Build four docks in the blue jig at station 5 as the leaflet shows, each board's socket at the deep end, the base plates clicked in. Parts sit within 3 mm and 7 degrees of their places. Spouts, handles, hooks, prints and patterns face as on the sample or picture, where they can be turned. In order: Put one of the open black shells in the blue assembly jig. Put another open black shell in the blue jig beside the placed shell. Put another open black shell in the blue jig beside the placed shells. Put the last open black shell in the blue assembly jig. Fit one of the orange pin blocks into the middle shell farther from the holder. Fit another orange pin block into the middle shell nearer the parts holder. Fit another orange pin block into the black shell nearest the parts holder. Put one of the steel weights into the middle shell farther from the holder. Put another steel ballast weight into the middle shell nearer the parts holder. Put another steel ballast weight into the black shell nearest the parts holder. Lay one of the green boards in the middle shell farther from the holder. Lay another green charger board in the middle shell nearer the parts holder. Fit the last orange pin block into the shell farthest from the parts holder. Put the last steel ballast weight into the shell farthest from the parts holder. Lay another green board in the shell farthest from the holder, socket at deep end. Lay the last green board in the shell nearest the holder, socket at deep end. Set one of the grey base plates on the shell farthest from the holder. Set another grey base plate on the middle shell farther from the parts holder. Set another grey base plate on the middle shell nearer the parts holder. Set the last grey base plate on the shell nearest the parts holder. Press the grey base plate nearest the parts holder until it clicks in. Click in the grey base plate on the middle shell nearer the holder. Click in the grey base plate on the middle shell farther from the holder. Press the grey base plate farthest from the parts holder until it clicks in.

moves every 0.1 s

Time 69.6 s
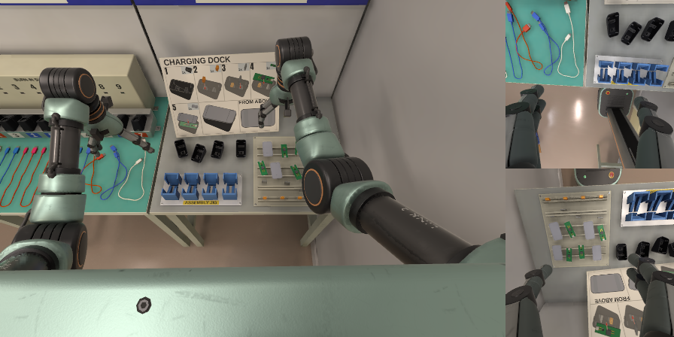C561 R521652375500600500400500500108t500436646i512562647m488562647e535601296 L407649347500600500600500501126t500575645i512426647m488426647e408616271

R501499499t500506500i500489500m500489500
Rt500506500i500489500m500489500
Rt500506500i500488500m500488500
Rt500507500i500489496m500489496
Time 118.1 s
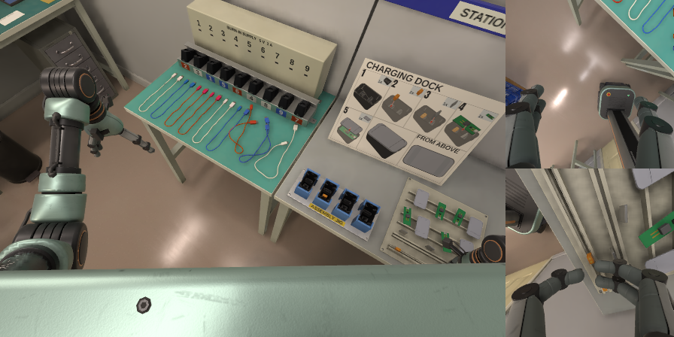C561 R641700268505599488580503559013t500484629i512514631m488514631e624586219 L406649348500600500600500501126t500575645i512426647m488426647e408616272

hold
hold
R499501499
R499504500
R500507501
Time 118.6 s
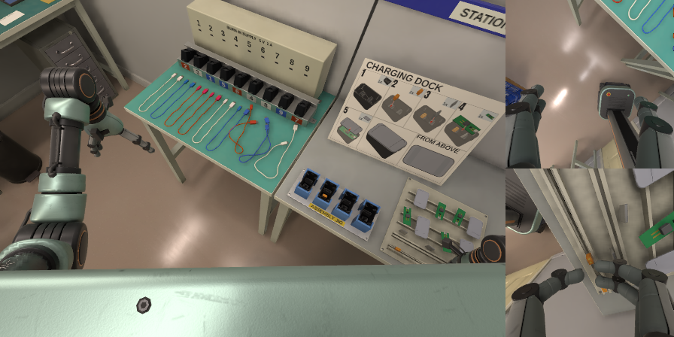C561 R641701268505599488580503559013t500484629i512514631m488514631e623588219 L406649348500600500600500501126t500575645i512426647m488426647e408616272

R500508500
R500508499
R499506499
R499504499
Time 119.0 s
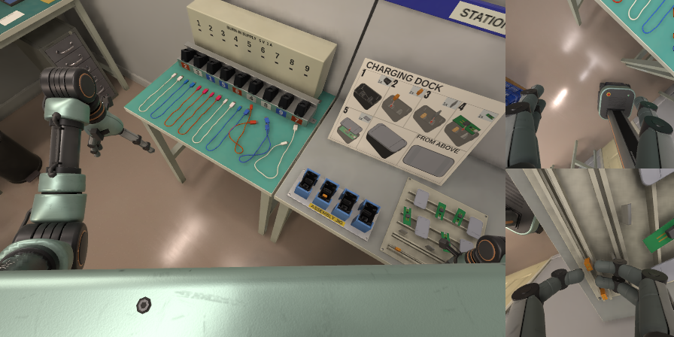C561 R641704268505599488580503559013t500484629i512514631m488514631e621592219 L406649348500600500600500501126t500575645i512426647m488426647e408616272

hold
hold
hold
Rt500505500i500495500m500495500
hold
